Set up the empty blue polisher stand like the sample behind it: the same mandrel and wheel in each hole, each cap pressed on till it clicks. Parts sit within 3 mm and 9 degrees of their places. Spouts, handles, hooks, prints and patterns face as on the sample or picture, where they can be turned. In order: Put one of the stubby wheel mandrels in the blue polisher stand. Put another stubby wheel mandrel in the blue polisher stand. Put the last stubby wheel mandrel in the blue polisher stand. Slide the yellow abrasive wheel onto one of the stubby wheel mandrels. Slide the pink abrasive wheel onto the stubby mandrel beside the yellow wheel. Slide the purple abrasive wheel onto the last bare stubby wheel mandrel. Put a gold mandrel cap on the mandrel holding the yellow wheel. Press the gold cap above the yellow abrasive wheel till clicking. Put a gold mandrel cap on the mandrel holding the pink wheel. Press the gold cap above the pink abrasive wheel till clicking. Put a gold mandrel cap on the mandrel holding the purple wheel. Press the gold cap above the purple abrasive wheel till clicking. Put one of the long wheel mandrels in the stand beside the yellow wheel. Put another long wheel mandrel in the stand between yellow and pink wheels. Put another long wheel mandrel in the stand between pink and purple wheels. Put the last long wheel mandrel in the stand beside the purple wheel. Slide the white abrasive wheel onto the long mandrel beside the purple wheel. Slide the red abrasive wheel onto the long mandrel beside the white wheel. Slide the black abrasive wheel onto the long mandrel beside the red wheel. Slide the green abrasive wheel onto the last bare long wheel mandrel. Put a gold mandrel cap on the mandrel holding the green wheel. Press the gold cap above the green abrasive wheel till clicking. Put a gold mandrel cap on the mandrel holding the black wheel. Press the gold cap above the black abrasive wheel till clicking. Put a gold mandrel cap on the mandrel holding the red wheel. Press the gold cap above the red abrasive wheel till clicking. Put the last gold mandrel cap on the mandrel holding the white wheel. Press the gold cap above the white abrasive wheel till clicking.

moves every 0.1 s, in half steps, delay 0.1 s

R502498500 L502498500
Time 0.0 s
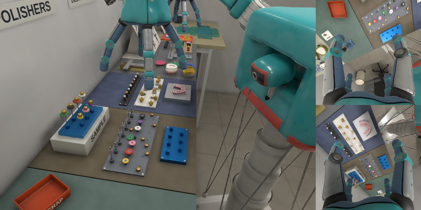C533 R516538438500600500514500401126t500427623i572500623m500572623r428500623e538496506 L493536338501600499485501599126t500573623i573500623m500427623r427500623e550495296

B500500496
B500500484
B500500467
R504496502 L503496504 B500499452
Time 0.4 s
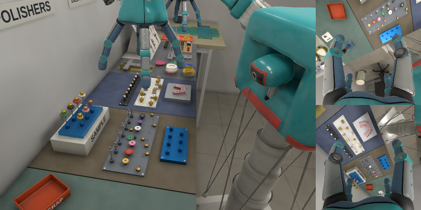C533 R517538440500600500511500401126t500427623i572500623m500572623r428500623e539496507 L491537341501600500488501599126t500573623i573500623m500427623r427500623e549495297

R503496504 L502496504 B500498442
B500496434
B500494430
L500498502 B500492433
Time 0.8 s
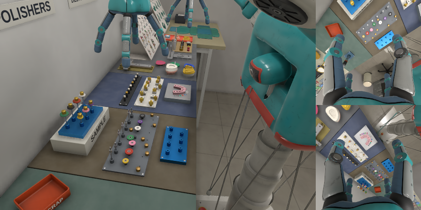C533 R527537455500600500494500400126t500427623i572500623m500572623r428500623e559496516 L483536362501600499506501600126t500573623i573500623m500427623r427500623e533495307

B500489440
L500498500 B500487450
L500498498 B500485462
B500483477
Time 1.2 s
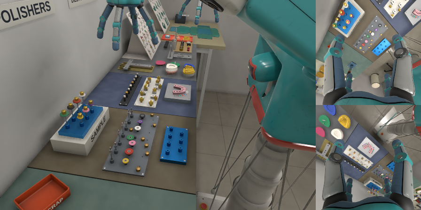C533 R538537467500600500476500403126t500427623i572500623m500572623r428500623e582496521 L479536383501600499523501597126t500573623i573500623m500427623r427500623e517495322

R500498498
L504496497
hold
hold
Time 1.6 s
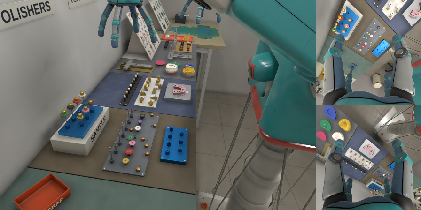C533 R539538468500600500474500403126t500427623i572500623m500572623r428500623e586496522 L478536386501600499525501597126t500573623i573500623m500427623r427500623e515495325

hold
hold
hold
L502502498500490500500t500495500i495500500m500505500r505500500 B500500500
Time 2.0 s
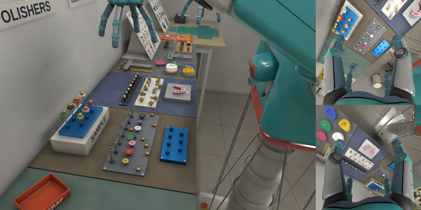C533 R539538468500600500474500403126t500427623i572500623m500572623r428500623e587496522 L478536386501600499525501597126t500573623i573500623m500427623r427500623e515495325

L501508494500480500500t500488500i488500500m500512500r512500500
L501514490500476500500t500488500i488500500m500512500r512500500
L498520486500476500500t500490500i489500500m500511500r511500500
L494534483500476500500t500494500i489500500m500511500r511500500
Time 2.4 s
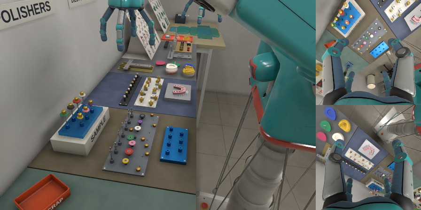C533 R540538468500600500474500404126t500427623i572500623m500572623r428500623e587496522 L479539385501600499512501599109t500561623i561500623m500439623r439500623e515495323

R500498498 L494540479500476500500t500495500i489500500m500511500r511500500
L495542475500476500500t500495500i489500500m500511500r511500500
L495546475502476500500t500494500i489500500m500511500r511500500
L493548477502476502500t500493500i489500500m500511500r511500500
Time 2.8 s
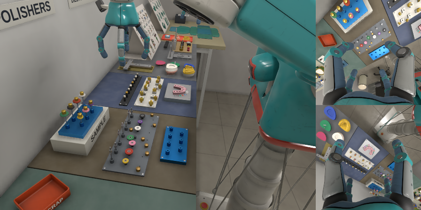C533 R540538468500600500474500404126t500427623i572500623m500572623r428500623e587496522 L477548380501600499494501600090t500554624i549500623m500451623r451500623e514498319

L491548477500476502500t500492500i488500500m500512500r512500500
L493546477500476500500t500491500i488500500m500512500r512500500
L495548475500478500500t500491500i488500500m500512500r512500500
L493546475500478500500t500490500i487500500m500513500r513500500
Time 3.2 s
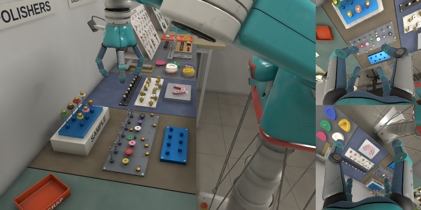C533 R539538468500600500474500404126t500427623i572500623m500572623r428500623e587496522 L475559375500600500476500597067t500545624i536500624m500464624r464500624e513502314

L493542477500476500500t500488500i487500500m500513500r513500500
L494538481500476500500t500487500i487500500m500513500r513500500e499508488
L496532485500476500500t500487499i487500499m500513499r513500499
L497524488502476500500t500487499i493500499m500507499r507500499
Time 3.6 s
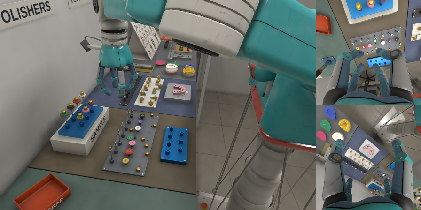C533 R539538468500600500474500403126t500427623i572500623m500572623r428500623e586496522 L473569370500600500459501591039t500531624i522500624m500478624r478500624e512506310

R504498500 L497520490500478500500t500487499i494500499m500506499r506500499
L499512494500478502500t500494500i498500499m500502499r502500499
L500506498500478502500t500494497i487500494m500513494r513500494
L502502498500486500500t500498500i499500500m500501500r501500500
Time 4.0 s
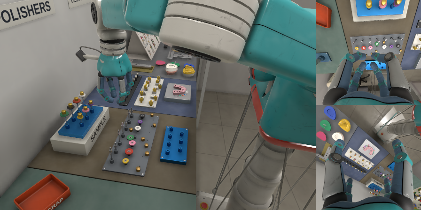C533 R539538468500600500474500403126t500427623i572500623m500572623r428500623e587496522 L472573369500600500444500583020t500518623i515500623m500485623r485500623e512507309

Lt500495498i494500497m500506497r506500497
Lt500488494i486500491m500514491r514500491
Lt500500501i503500502m500497502r497500502
Lt500500501i499500500m500501500r501500500
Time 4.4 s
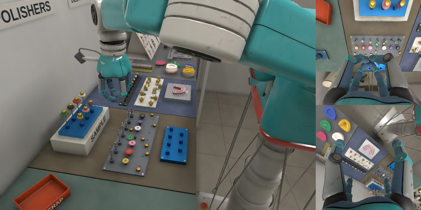C533 R540538468500600500474500403126t500427623i572500623m500572623r428500623e587496522 L472574368500600500440500580004t500510619i506500618m500493619r494500618e512507308

Lt500500501i497500499m500504498r503500499
Lt500501501i501500501m500499501r499500501
Lt500495498i494500497m500507497r506500497
Lt500503502i507500503m500494503r493500503
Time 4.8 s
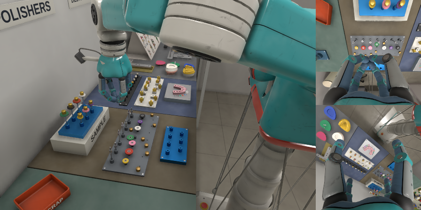C533 R540538468500600500474500403126t500427623i572500623m500572623r428500623e587496522 L472574368500600500440500580007t500512621i508500620m500491620r492500620e512507309

hold
L502494498i507500503r493500503
hold
hold
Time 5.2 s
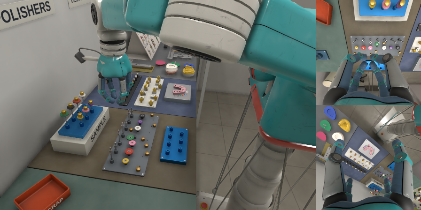C533 R540538468500600500474500403126t500427623i572500623m500572623r428500623e587496522 L472573368500600500440500580014t500514623i513500622m500487623r487500622e512507308

hold
L501512494
L498530486
L493558475
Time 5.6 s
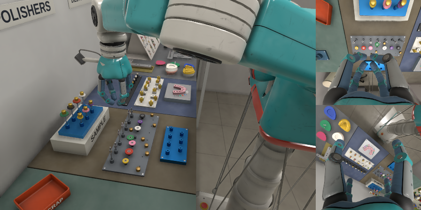C533 R540538468500600500474500403126t500427623i572500623m500572623r428500623e587496522 L472576368500600500440500580015t500515623i514500623m500486623r486500623e512507308

L491580471
L493588477
L496578485500502500500
L499556494
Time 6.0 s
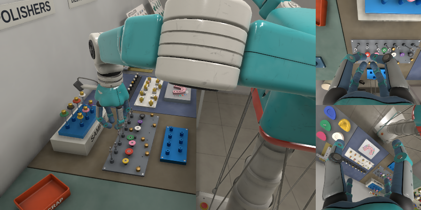C533 R539538468500600500474500403126t500427623i572500623m500572623r428500623e587496522 L471591363500600500440500580015t500515623i514500623m500486623r486500623e510515306

L500534498
L502516498
hold
hold
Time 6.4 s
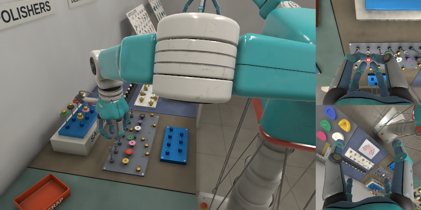C533 R539538468500600500474500403126t500427623i572500623m500572623r428500623e587496522 L471600362500600500441500581015t500514623i514500623m500486623r486500623e509520306

hold
hold
L502516500
L502536498
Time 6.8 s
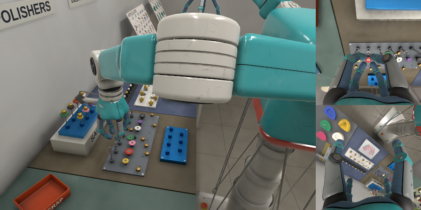C533 R540538468500600500474500403126t500427623i572500623m500572623r428500623e587496522 L471600362500600500441500581015t500514623i514500623m500486623r486500623e509520306

L500542498e495518509
L500536500
R502496500 L502524502
L502514498t500496500i497500500m500503500r503500500
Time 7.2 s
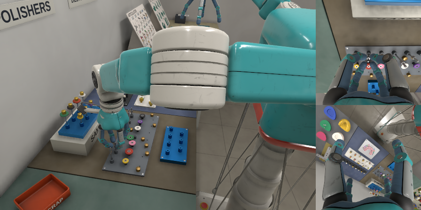C533 R539538468500600500474500403126t500427623i572500623m500572623r428500623e586496522 L471609362501600500441501581015t500515623i514500623m500486623r486500623e508524307

Li496500500m500504500r504500500
L502496500t500495500i496500500m500504500r504500500
Lt500495500i495500500m500505500r505500500
Lt500495500i495500500m500505500r505500500
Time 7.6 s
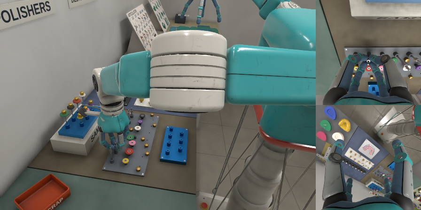C533 R539538468500600500474500403126t500427623i572500623m500572623r428500623e586496522 L471610362500600500441500581008t500510623i511500623m500489623r489500623e508525308

Lt500498500i495500500m500505500r505500500
Lt500498499i498500499m500502499r502500499
Lt500495497i493500496m500507496r507500496
Lt500492495i489500493m500511493r510500493
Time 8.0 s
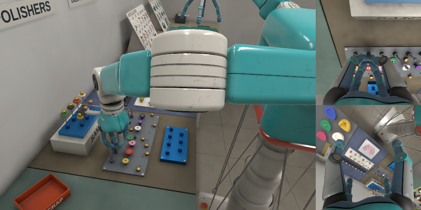C533 R539538468500600500474500403126t500427623i572500623m500572623r428500623e586496522 L471610362500600500441500581005t500509624i509500624m500491624r491500624e508525308

hold
Li490500494
Lr509500495
Li491500495
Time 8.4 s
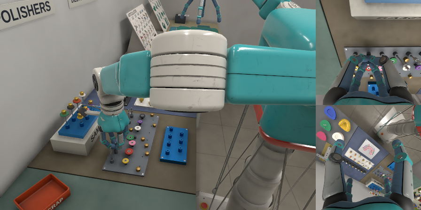C533 R539538468500600500474500403126t500427623i572500623m500572623r428500623e586496522 L471610362500600500441500581003t500508623i508500623m500492623r492500622e508525308

hold
hold
L502492498
L502484498
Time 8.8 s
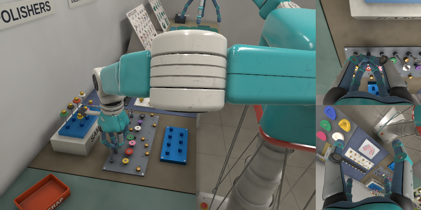C533 R539538468500600500474500403126t500427623i572500623m500572623r428500623e586496522 L471610362500600500441500581003t500508623i508500623m500492623r492500623e508525308

L502474500
L504466500
L518462500
L540462501
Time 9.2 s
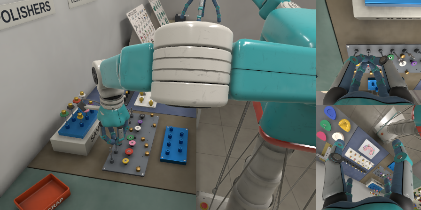C533 R539538468500600500474500403126t500427623i572500623m500572623r428500623e586496522 L471605362500600500441500581003t500508623i508500623m500492623r492500623e508522307

L570470502
L594484503
L604492502
L606496503e512476483
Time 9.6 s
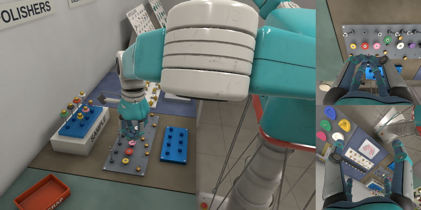C533 R540538468500600500474500403126t500427623i572500623m500572623r428500623e586496522 L487600363500600500441500581003t500508623i508500623m500492623r492500623e511517302

L606498503e509478491
L606500503
L595504501
L578506501
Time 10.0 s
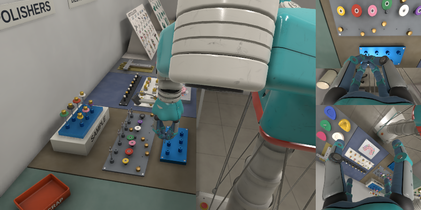C533 R540538468500600500474500403126t500427623i572500623m500572623r428500623e586496522 L507600363500600500441500581003t500508623i508500623m500492623r492500623e513512299

L554510502
L532512502
L514508502
hold
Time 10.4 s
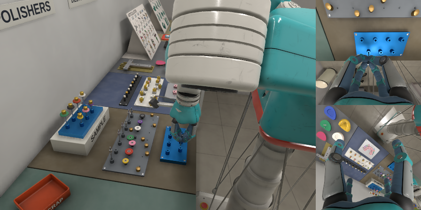C533 R539538468500600500474500403126t500427623i572500623m500572623r428500623e586496522 L520603364500600500441500581003t500508623i508500623m500492623r492500623e513513300

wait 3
L502498498
hold
L500502498
L498506498
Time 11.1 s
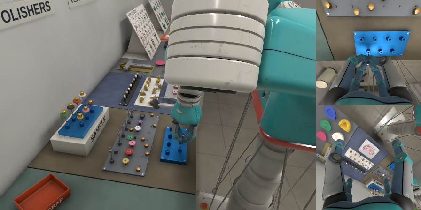C533 R539538468500600500474500403126t500427623i572500623m500572623r428500623e586496522 L520603364500600500441500581003t500508623i508500623m500492623r492500622e512514301

L500508500i491501495r508501496
L502506500
L502506500
L502506500
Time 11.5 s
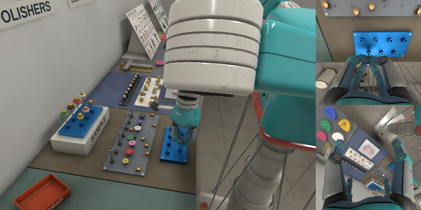C533 R539538468500600500474500403126t500427623i572500623m500572623r428500623e587496522 L520605364500600500441500581003t500508623i508500623m500492623r492500623e512515301

L502506500
L500506500
L500508500
L502506500e497500506
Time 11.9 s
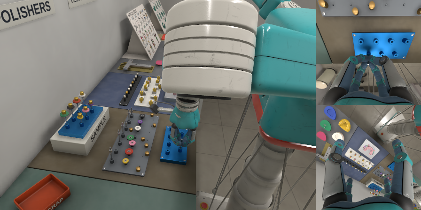C533 R539538468500600500474500403126t500427623i572500623m500572623r428500623e586496522 L520607364500600500441500581003t500508623i508500623m500492623r492500623e511516301

L502502500
hold
Li491501495r509501496
Li491501495r509501496
L500498500t500495498i493501497m500508496r507501497
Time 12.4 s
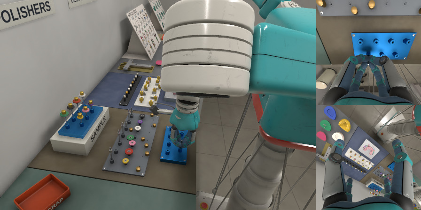C533 R539538468500600500474500403126t500427623i572500623m500572623r428500623e586496522 L520608364500600500441500581003t500508623i508500623m500492623r492500623e511516302

Lt500498499i498500499m500503499r502500499
L502500500t500501500i501500500m500499500r499500500
Lt500502500i502500500m500498500r498500500
Lt500503500i503500500m500497500r496500500
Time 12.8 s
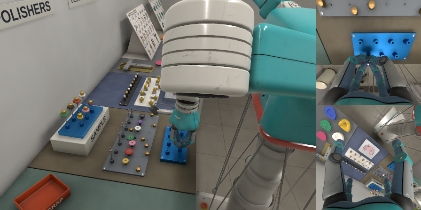C533 R539538468500600500474500403126t500427623i572500623m500572623r428500623e586496522 L520608364500600500441500581005t500509623i509500623m500491623r491500623e511516302

Lt500504500i504500500m500496500r496500500
hold
Lr498500500
hold
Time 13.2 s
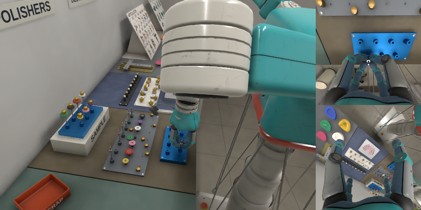C533 R539538468500600500474500403126t500427623i572500623m500572623r428500623e586496522 L520608364500600500441500581012t500513623i513500623m500487623r487500623e511517302

Lt500501500m500499500r499500500
hold
hold
L500494498
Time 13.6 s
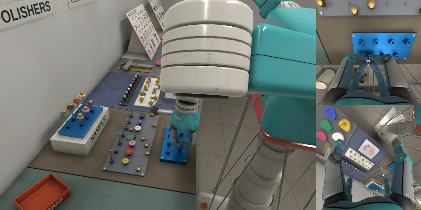C533 R539538468500600500474500403126t500427623i572500623m500572623r428500623e586496522 L520608364500600500441500581014t500514623i514500623m500486623r486500623e511517302

L500490498
L502480500
L502466500
L495456505
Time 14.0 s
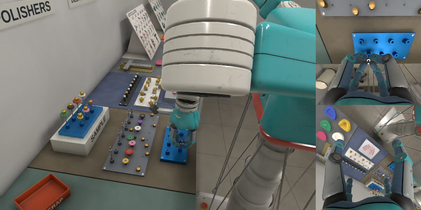C533 R539538468500600500474500403126t500427623i572500623m500572623r428500623e586496522 L520606364500600500441500581015t500514623i514500623m500486623r486500623e511515302

L482452512
L459458523
L435472539
L422486547e487502543
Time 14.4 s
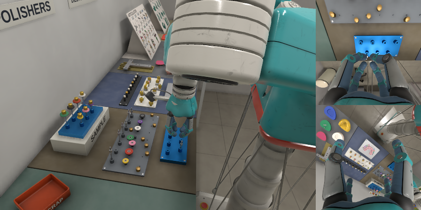C533 R540538468500600500474500403126t500427623i572500623m500572623r428500623e586496522 L515597367500600500441500581015t500514623i514500623m500486623r486500623e513511302

L420494549
L420496549
L418496547
L418498547
